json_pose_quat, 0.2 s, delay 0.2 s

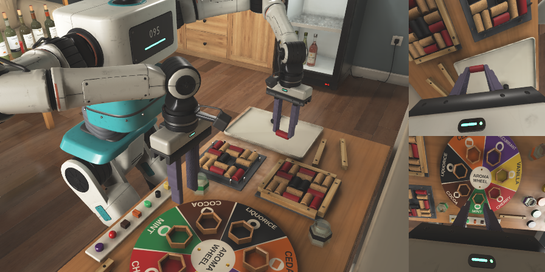R 400 -300 167, 0 0 -100, -17 -99 0, 40. L 490 180 69, 0 0 -100, -96 29 0, 44. Base. Camera 688 -773 668, -38 75 -55, 89 45 -1
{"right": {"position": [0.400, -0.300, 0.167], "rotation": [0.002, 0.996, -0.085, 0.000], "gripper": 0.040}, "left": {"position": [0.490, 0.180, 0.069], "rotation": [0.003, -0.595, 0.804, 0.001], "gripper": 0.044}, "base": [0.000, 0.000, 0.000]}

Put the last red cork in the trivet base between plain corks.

{"left": {"position": [0.445, 0.079, 0.068], "rotation": [0.000, -0.643, 0.766, -0.001], "gripper": 0.037}}
